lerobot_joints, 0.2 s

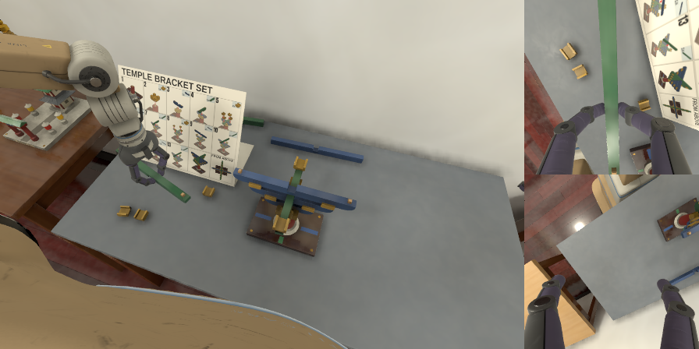R joints 135 39 -114 110 -85 34 95, 353 -292 422, -1 0 -100, 49 87 -1, 126, tips 0 -74 146, 0 74 147. L joints 94 64 -119 103 -64 -5 -65, 326 437 154, 0 1 -100, 97 -23 0, 11, tips 0 14 145, 0 -13 146. Torso joints 601. Base. Head 23 54. Camera 83 30 701, 53 22 -82, 39 -92 0
{"right_j1.pos": 135.0, "right_j2.pos": 38.6, "right_j3.pos": -113.9, "right_j4.pos": 110.2, "right_j5.pos": -84.6, "right_j6.pos": 33.7, "right_j7.pos": 95.2, "right_grip.pos": 100, "right_thumb_x.pos": 0.0, "right_thumb_y.pos": -74.4, "right_thumb_z.pos": 146.1, "right_index_x.pos": 0.0, "right_index_y.pos": 73.7, "right_index_z.pos": 146.7, "left_j1.pos": 93.7, "left_j2.pos": 63.9, "left_j3.pos": -119.1, "left_j4.pos": 103.4, "left_j5.pos": -64.3, "left_j6.pos": -5.1, "left_j7.pos": -65.0, "left_grip.pos": 9, "left_thumb_x.pos": 0.0, "left_thumb_y.pos": 14.2, "left_thumb_z.pos": 144.7, "left_index_x.pos": 0.0, "left_index_y.pos": -13.4, "left_index_z.pos": 146.0, "t1.pos": 601.4, "forward.pos": 0.0, "left.pos": 0.0, "turn_left.pos": 0.0, "pan.pos": 22.8, "tilt.pos": 54.5}

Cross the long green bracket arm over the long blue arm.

{"right_j1.pos": 135.0, "right_j2.pos": 38.7, "right_j3.pos": -113.9, "right_j4.pos": 110.3, "right_j5.pos": -84.6, "right_j6.pos": 33.7, "right_j7.pos": 95.2, "right_grip.pos": 100, "right_thumb_x.pos": 0.0, "right_thumb_y.pos": -74.4, "right_thumb_z.pos": 146.1, "right_index_x.pos": 0.0, "right_index_y.pos": 73.6, "right_index_z.pos": 146.8, "left_j1.pos": 98.1, "left_j2.pos": 60.8, "left_j3.pos": -117.0, "left_j4.pos": 111.0, "left_j5.pos": -70.1, "left_j6.pos": -4.0, "left_j7.pos": -63.9, "left_grip.pos": 0, "left_thumb_x.pos": 0.0, "left_thumb_y.pos": -12.8, "left_thumb_z.pos": 129.4, "left_index_x.pos": 0.0, "left_index_y.pos": 26.8, "left_index_z.pos": 119.3, "t1.pos": 601.4, "forward.pos": 0.0, "left.pos": 0.0, "turn_left.pos": 0.0, "pan.pos": 22.8, "tilt.pos": 54.5}
